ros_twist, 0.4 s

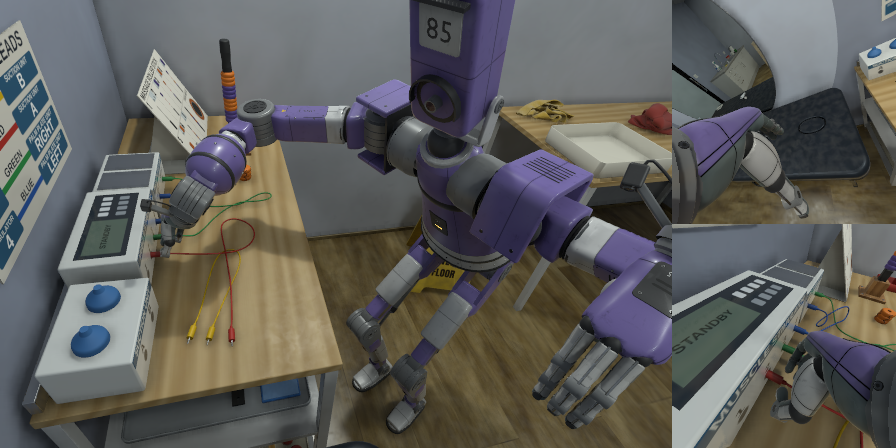R 592 -369 832, 42 6 -91, -29 -94 -19, 14, tips 17 26 106, 17 67 108, 6 43 74, -10 40 66. L 372 389 1165, 0 0 -100, -100 0 0, 96, tips 15 12 123, 21 -106 124, 4 -106 125, -13 -107 122. Base. Camera 728 386 1517, -52 -57 -64, -78 62 8

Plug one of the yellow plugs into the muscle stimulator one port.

right_twist: {linear: {x: -0.038, y: 0.119, z: 0.051}, angular: {x: -0.10, y: -0.05, z: 0.67}}
right_gripper: {position: 0.014}
right_thumb: {thumb_x: 0.000, thumb_y: 0.000, thumb_z: 0.000}
right_index: {index_x: 0.000, index_y: 0.000, index_z: 0.000}
right_middle: {middle_x: 0.000, middle_y: 0.000, middle_z: 0.000}
right_ring: {ring_x: 0.000, ring_y: 0.000, ring_z: 0.000}
left_twist: {linear: {x: 0.000, y: 0.000, z: 0.000}, angular: {x: 0.00, y: 0.00, z: 0.00}}
left_gripper: {position: 0.096}
left_thumb: {thumb_x: 0.000, thumb_y: 0.000, thumb_z: 0.000}
left_index: {index_x: 0.000, index_y: 0.000, index_z: 0.000}
left_middle: {middle_x: 0.000, middle_y: 0.000, middle_z: 0.000}
left_ring: {ring_x: 0.000, ring_y: 0.000, ring_z: 0.000}
cmd_vel: {linear: {x: 0.000, y: 0.000}, angular: {z: 0.000}}
